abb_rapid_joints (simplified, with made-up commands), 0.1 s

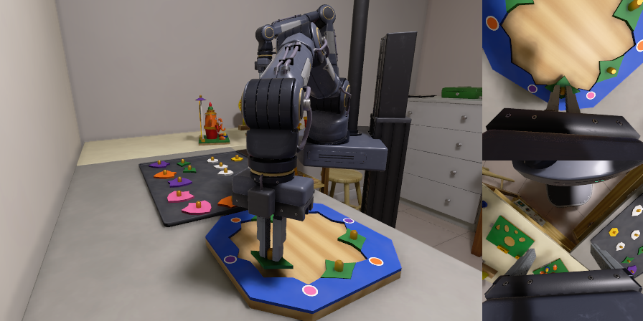R joints -30 10 4 107 -18 75 40, 342 -90 281, 0 0 -100, 0 100 0, 110. L joints 76 51 -23 39 17 72 -13, 129 810 52, 0 -1 -100, -97 23 0, 11. Torso joints 510. Base. Camera 56 1183 304, 29 -92 -27, -95 -30 -2
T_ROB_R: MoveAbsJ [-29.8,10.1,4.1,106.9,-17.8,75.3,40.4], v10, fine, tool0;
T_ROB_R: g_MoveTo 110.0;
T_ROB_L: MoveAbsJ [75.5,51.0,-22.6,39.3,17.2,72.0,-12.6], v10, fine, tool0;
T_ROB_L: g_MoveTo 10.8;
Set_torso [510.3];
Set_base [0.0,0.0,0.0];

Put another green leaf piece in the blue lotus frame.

T_ROB_L: MoveAbsJ [76.0,51.6,-22.3,38.8,17.6,71.7,-12.6], v50, fine, tool0;
T_ROB_L: g_MoveTo 0.2;
